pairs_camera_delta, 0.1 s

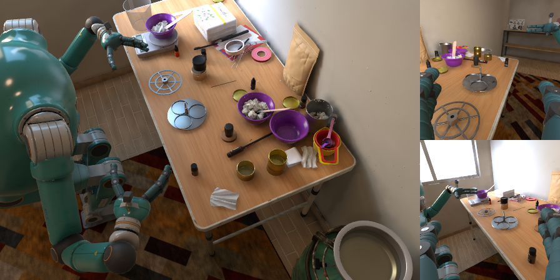R -188 83 903, 7 -80 60, 100 7 -3, 126, tips 0 -75 146, 12 74 147, -12 74 147. L -306 -319 1266, 69 62 -37, -72 59 -35, 126, tips 0 75 145, 12 -74 147, -12 -74 147. Base. Camera 1030, -5 -55 -84

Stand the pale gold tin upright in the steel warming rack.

R: position x=+0 y=+0 z=+0 rotation rx=+0.1 ry=+0.0 rz=+0.0 | L: position x=+0 y=+0 z=+0 | base forward=+9 left=-34 turn_left=+0.8
